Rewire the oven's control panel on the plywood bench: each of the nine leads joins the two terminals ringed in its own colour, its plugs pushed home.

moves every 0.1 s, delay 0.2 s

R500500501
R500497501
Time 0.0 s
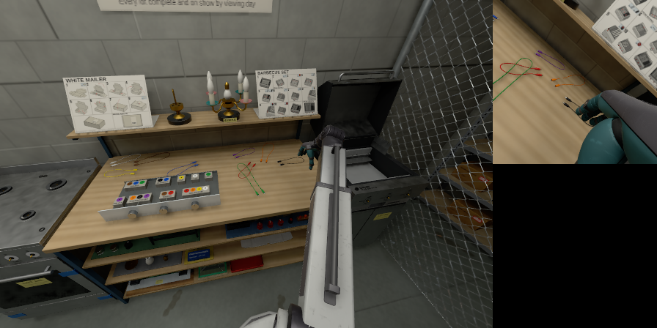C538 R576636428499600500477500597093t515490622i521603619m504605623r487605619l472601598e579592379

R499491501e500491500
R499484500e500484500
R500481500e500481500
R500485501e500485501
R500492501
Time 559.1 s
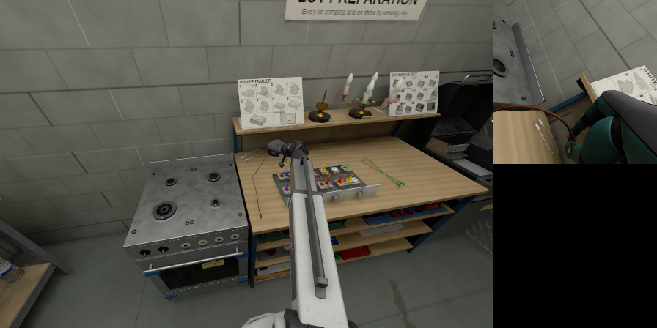C538 R539644452494586550432460561000t512542621i516563622m507533571r492529565l483531557e559615390

R493464446483501514500
R493463446483501513500
R493463446483502512500
R493462448482502511500
R494456453481502510500
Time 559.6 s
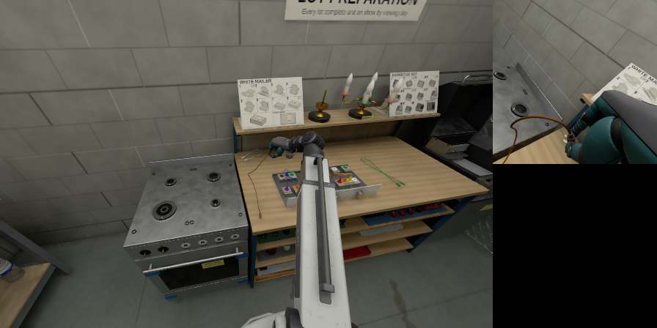C538 R534624422472593524443464574000t512542622i516563622m506533571r492529564l483532556e562596370

R495449462481502509500
R497442477480503508500
R499436490480503506500
R500432499480503504500
R500432502481503503500
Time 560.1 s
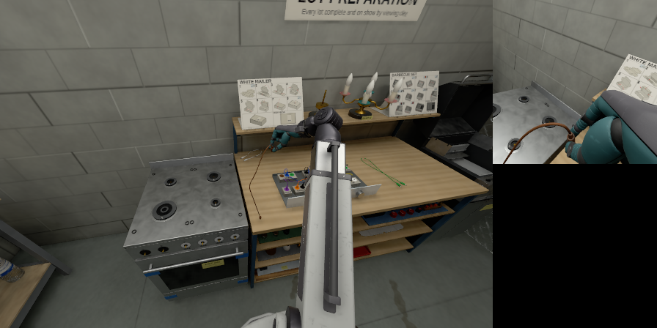C538 R531597401458590495452482586000t512542622i516562622m506533571r492529564l483532556e563573359

R500437503485502502500
R500443502491502501500
R500454501497501500500t504517492l501499501
R500463501502500500500
R500473501503500500500
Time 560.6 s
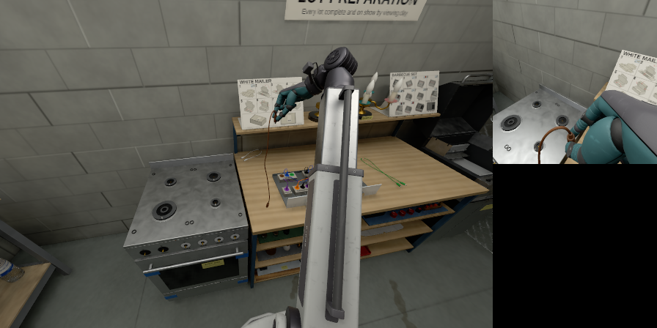C538 R531564399454585475457503590000t512542622i516562622m506533571r492529564l483532556e565539369

R500481501502500500500
R500490501501500500500
Rt504512496i502490498
Rt503508498i501494499
Rm500499500
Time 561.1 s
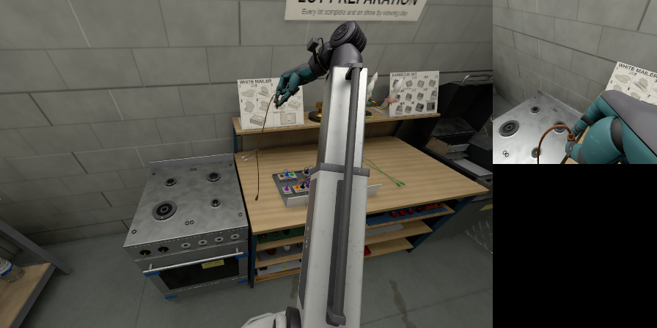C538 R531553399455587478457500590000t512542622i516563622m506533571r492529564l483531557e565527369

Rt502509497m500499501r500501499l501500502
Ri500495499
R500501502
hold
R501501502
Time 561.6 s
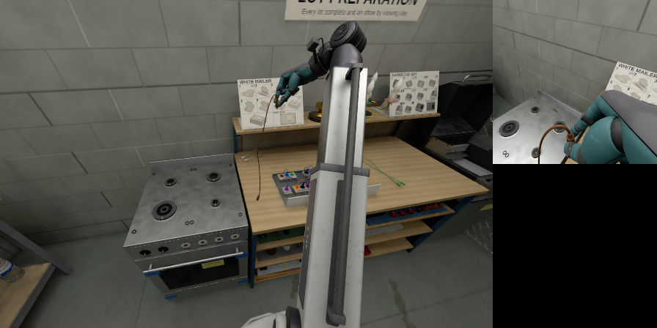C538 R531553399455586478457500590000t513541623i516563622m506533572r492529565l483531557e565527369

hold
hold
hold
hold
hold
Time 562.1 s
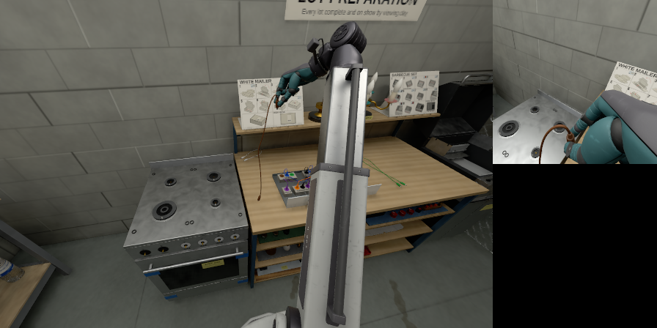C538 R532553400455586478457500590000t513541623i516563622m506533572r493529565l483531557e565528369

hold
hold
hold
R503500500499504499500
R507500498498508498500
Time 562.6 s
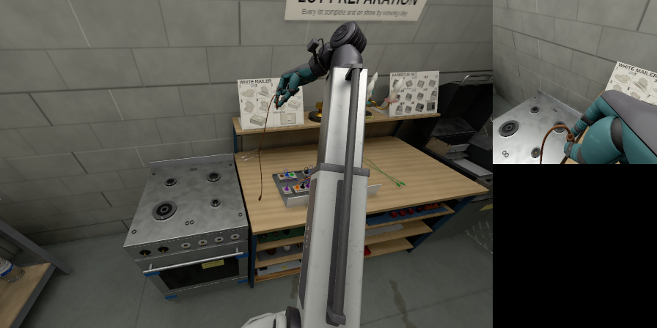C538 R532553400455586478457500590000t513541623i516563622m506533572r493529565l483531557e565528369

R509500497497511498500
R510501497496512498500
R511504498495513498500
R512506499495514498500
R514507499494517497500t501510496i501495499m500500501r499500500l501500502
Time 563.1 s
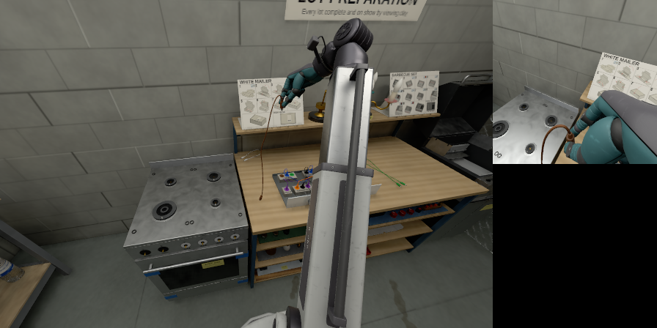C538 R536554398454587482475507597000t513541623i516563622m506533572r493529565l483531557e565527364

R517508498494520497500
R520508497494523497500t501510496i501493499r499500499
R523508496494526497500t501511495i501490498m500499499l501500500
R524509496494527497500t501512495i501488498r500500497
R524511496495528498500t502514494i502487497l500500499
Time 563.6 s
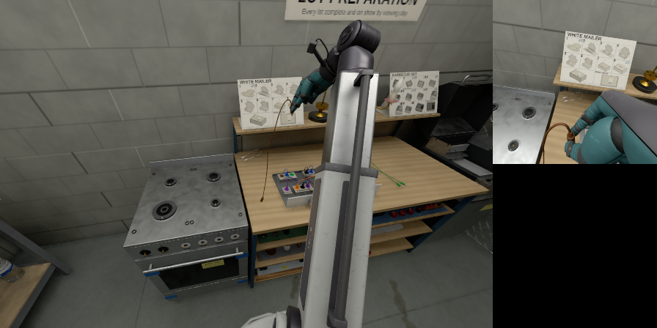C538 R545557397452587489510517598000t513542622i516564623m506533572r492529566l483531558e565528358

R524513496495529498500t502517493i502487497m501500499
R523514495496529497500t503518492i503485496
R521514495497528497500i502485496
R519513494498528497500m500499499
R517513494500529497500
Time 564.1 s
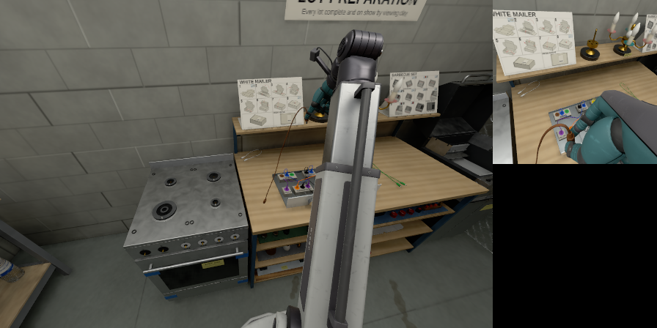C538 R559565394455589509562524575000t513542622i517563622m507533571r492529564l482531557e562532350

R516512493501529497500
R516512493502529496500
R515513494503528495500
R514517495503528495500
R513520495504528495500
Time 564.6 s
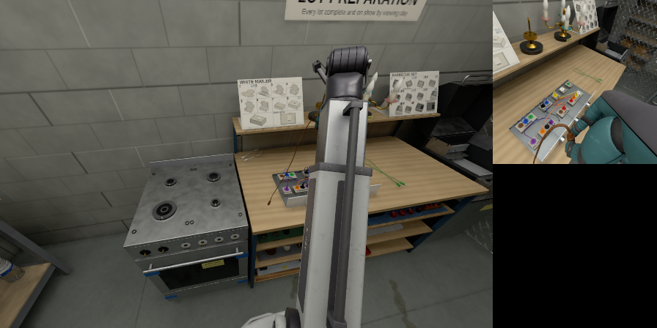C538 R568571391469590530591519537000t513542622i516563622m507533571r492529564l482531557e557538346

R511518495505526494500
R509514495505523494500
R506508495505518494500
R505504495505514495500t502515494i502487497
R504505496505512495500t501510496i501493498m500500498
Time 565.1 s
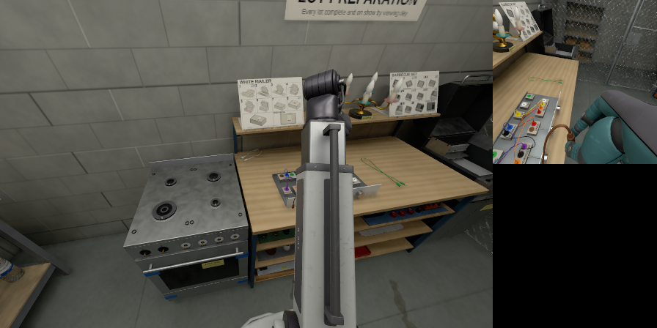C538 R575579388495588546599509493000t513542622i516563622m507533571r492529564l482531557e548549345

R504509497505512495500t501508497i501494499m500500499
R503511499504511495500m500500501r499500500l501500502
R503510501502509496500
R502506502501505498500
hold
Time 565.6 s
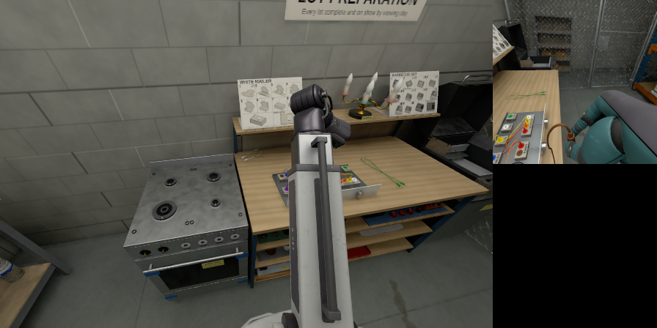C538 R578583386516583553595501470000t512542622i516564622m507533571r492529565l483530557e542558346

hold
R499504505
R498509511
R497514521
R495517528
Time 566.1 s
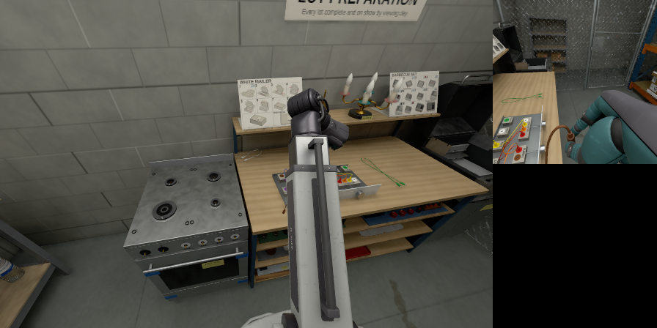C538 R578585388517583553595501469000t512542622i516564622m507533571r492529565l482530558e542560347

R494514532t502510496i501493498
R495509533t502511496i501491498
R496505528500500500500t503513495i502489498m500499499r500500498l501500500
R497503522t503514494i502487497
R497502518t502512495i501489497
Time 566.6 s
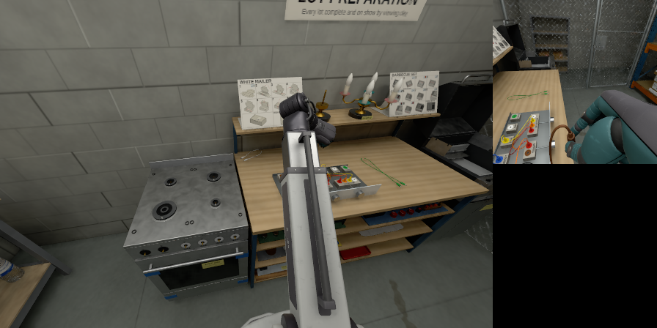C538 R575591403517583553595500469000t513542622i516564622m507533571r492529565l482530558e539564361

R497502517t501508497i500493499
R497502517
R497502517t502508497m500500501r500500499l501501501
R498502517l501501502
R498502517
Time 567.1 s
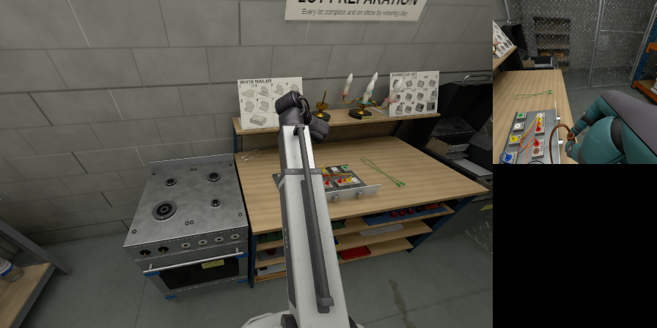C538 R574593411517583553595501469000t513542622i516564622m507533571r492529564l483530557e538565368

R498502517
R497502518
R497502520
R497503523
R495505531
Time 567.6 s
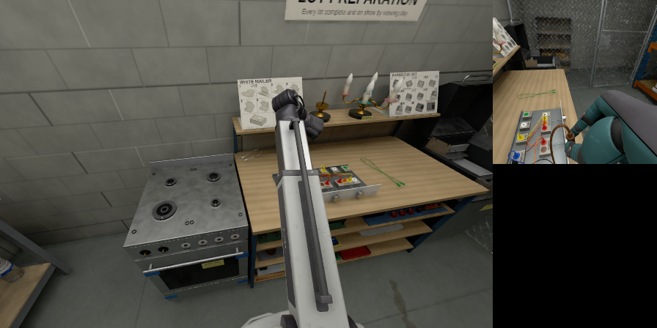C538 R572594420517583553595501469000t513542622i516564622m507533572r492529565l483531558e537565377

R493508540
R492513547
R491518550t501510496i501492498l501500501
R491523551t502512495i502490498m500499499l501500500
R492526550501500500500t502514494i502488497
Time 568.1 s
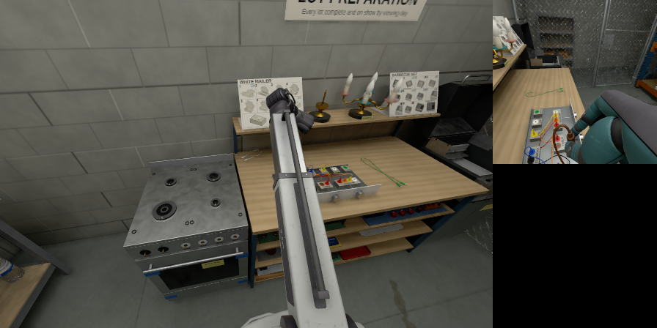C538 R569598440517583553595500469000t513542622i516564622m507533572r492529565l483531558e534567394

R492529547t502515494i502486497
R492533543t503516493i502484496l501500500
R493540537t503517493m501500499
R493546530500500500500t503517492
R494550521l501500500
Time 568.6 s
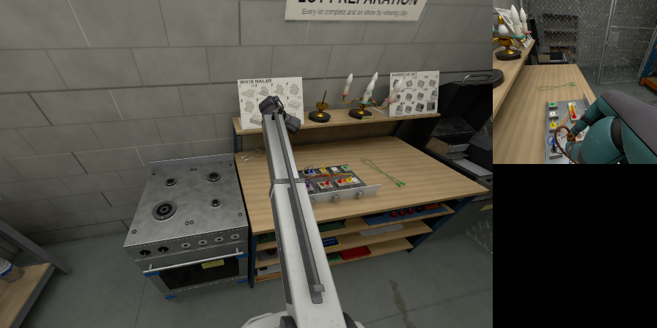C538 R564614465517583553595500468000t512542622i516563622m506533571r492529564l483531557e530579418

R495553513
R496554501
R497554491500500500500
R498553485
R498553485500500500500
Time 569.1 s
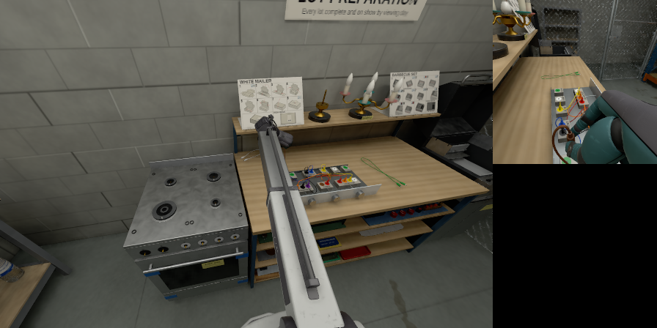C538 R561642471518583553595500468000t512542622i516563622m507533571r492529564l483531557e527603427

R497553486
R497553488
R498549492
R498543496
R499532499
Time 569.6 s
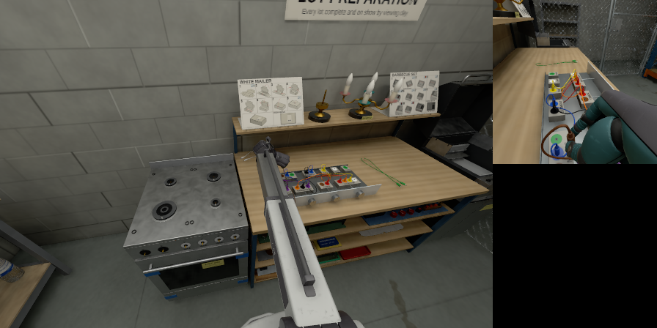C538 R560671464518583553595500468000t512542622i516563622m507533571r492529564l483531557e526628419

R500522500t503515494i502486497m500499499
R501511500t503510496i501492498r499500498
Rt502508497i500494499r499500499
R500500500i500495499m500500501l501500501
R500500500l501500502
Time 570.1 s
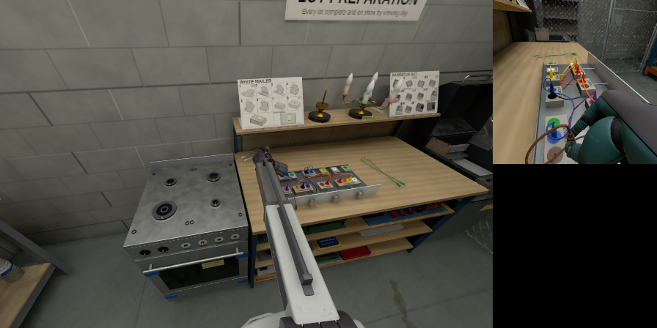C538 R560684463518583553595500468000t513541622i516563622m507533571r492529564l483531557e525642418

Rr500501500
hold
hold
R501499500
hold
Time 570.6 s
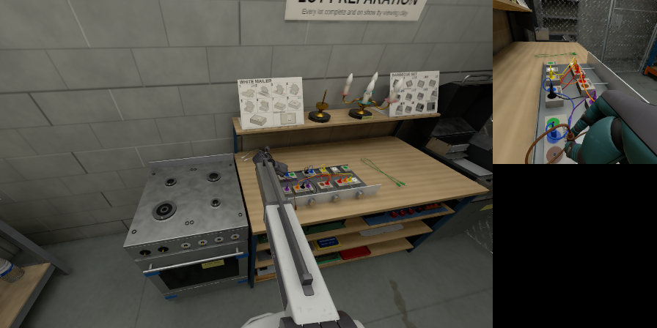C538 R560684463518583553595500468000t513541622i516563622m507533571r492529565l483531558e525642418

R500500500
hold
hold
hold
hold
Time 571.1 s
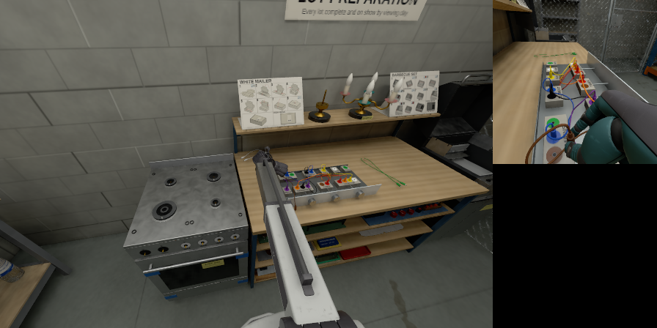C538 R560684463518583553595500468000t513541622i516563622m507533571r492530565l483531558e525641418

R503506506503500500500t502511496i501492499m500499501
R505512513505500501500t502515494i502488497
R506514516505500501500t502516493i502487497m500499500r499500498l501500500
R506513515505500501500t502517493m500500499
R503512509i502486497l501500499
